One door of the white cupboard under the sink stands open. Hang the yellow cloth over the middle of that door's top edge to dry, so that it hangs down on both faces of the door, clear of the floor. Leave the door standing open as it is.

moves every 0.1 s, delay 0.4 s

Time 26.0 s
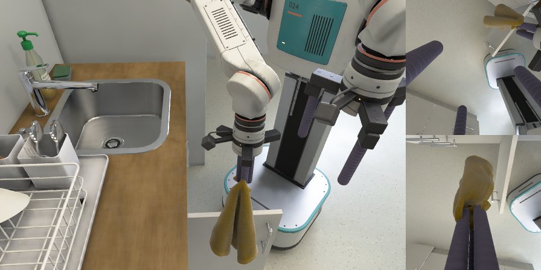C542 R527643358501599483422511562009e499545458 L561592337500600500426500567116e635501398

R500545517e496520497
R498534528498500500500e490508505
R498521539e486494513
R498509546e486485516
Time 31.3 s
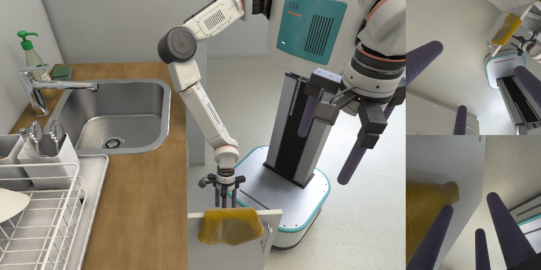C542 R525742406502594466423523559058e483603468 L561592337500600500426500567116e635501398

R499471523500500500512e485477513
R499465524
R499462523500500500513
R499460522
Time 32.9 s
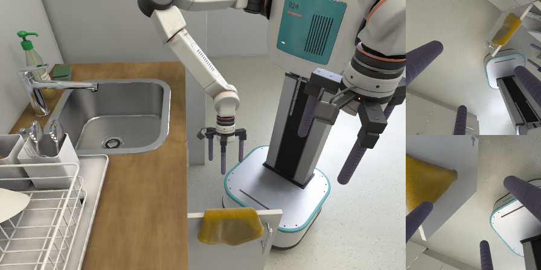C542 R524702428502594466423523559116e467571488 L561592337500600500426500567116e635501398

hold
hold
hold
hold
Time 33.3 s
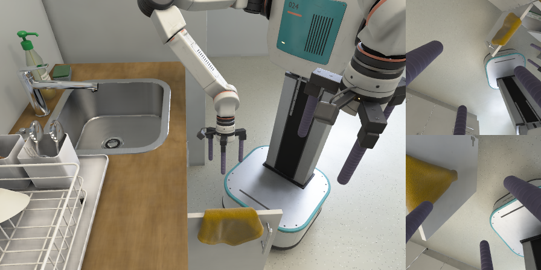C542 R524702428502594466423523559116e467571488 L561592337500600500426500567116e635501398

hold
hold
hold
hold
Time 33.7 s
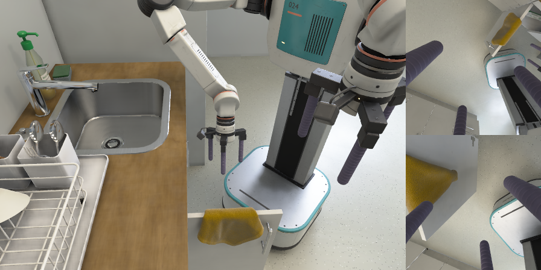C542 R524702428502594466423523559116e467571488 L561592337500600500426500567116e635501398

done
